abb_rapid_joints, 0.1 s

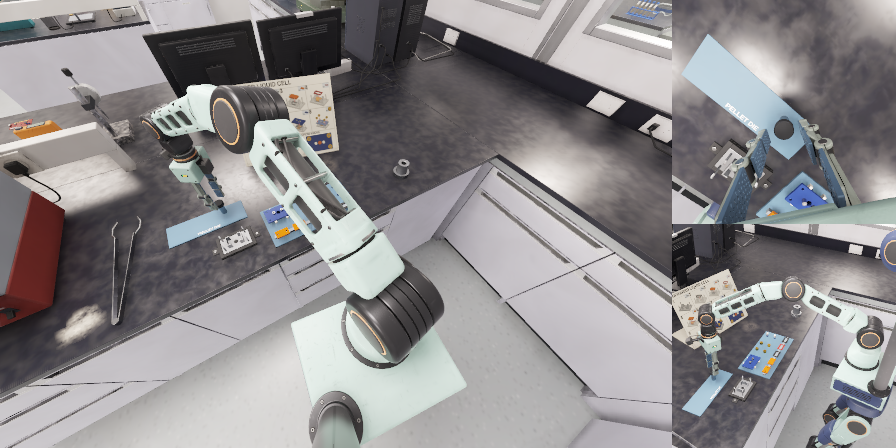R joints -17 61 24 57 -23 66 -26, 605 312 934, -1 0 -100, 91 -42 -1, 48. Torso joints 405. Base. Camera -14 109 1529, 52 -20 -83, -37 -93 0
MoveAbsJ [-17.2,61.1,24.4,57.0,-23.0,66.4,-25.6], vmax, fine, tool0;
g_MoveTo 48.5;
Set_torso [405.4];
Set_base [0.0,0.0,0.0];

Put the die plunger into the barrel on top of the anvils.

MoveAbsJ [-17.3,61.8,24.1,57.3,-23.2,65.4,-25.5], vmax, fine, tool0;
g_MoveTo 27.5;
Set_base [0.1,0.0,0.0];
